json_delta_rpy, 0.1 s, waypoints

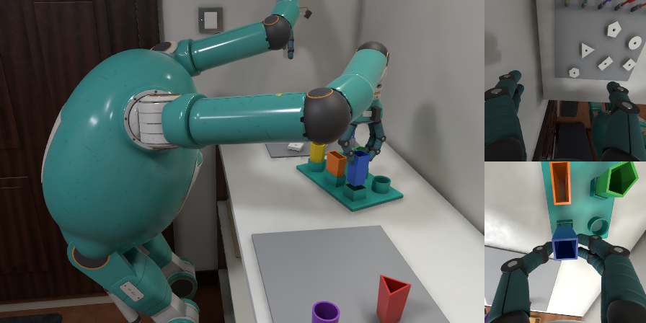R 531 -166 978, 1 0 -100, 96 29 1, 30, tips 0 -24 145, 12 24 146, -12 23 146. L 475 417 1109, 0 0 -100, 0 -100 0, 126, tips 0 75 145, 12 -74 147, -12 -74 147. Base. Camera 113 -1094 1434, 13 89 -44, 99 -14 1

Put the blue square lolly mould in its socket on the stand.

{"right": {"position": {"x": 0.5, "y": -0.3, "z": -27.3}, "rotation": {"roll": 0.0, "pitch": 0.3, "yaw": 0.0}, "grip": 0.13, "thumb": {"thumb_x": 0.0, "thumb_y": 11.3, "thumb_z": -3.9}, "index": {"index_x": 0.0, "index_y": -9.8, "index_z": -2.9}, "middle": {"middle_x": 0.0, "middle_y": -9.8, "middle_z": -2.9}}, "left": {"position": {"x": 0.0, "y": -0.1, "z": -0.1}}, "base": {"forward": -0.2, "left": 0.0, "turn_left": 0.0}}
